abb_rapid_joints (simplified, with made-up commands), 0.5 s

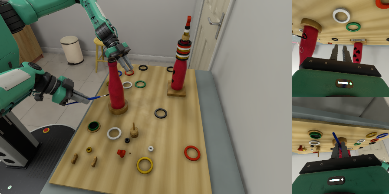R joints 101 25 -115 134 -144 73 -76, 483 -19 84, 65 25 -72, -35 94 1, 8. L joints 105 56 -118 116 57 -25 42, 635 177 120, 60 -51 -61, 65 76 -1, 16. Torso joints 550. Base. Camera 763 -465 542, -5 73 -69, 100 8 1
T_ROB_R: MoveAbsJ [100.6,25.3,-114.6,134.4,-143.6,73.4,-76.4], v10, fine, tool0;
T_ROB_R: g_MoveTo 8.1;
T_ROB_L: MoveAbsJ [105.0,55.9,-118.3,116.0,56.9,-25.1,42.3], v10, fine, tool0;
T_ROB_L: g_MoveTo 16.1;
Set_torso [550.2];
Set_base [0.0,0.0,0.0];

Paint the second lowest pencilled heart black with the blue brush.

T_ROB_R: MoveAbsJ [99.1,24.2,-115.1,133.3,-145.0,73.8,-75.6], v30, fine, tool0;
T_ROB_R: g_MoveTo 0.1;
Set_base [0.0,-0.1,0.0];
